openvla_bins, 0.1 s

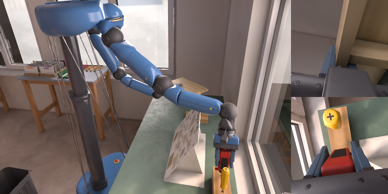R 332 281 906, -2 99 14, -97 -6 25, 46. L 278 -84 1700, 86 -27 43, 5 89 45, 19. Base. Camera 1648, -6 -89 -46

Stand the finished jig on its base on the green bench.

128 129 128 129 127 129 196 128 128 128 128 128 128 0 128 128 128
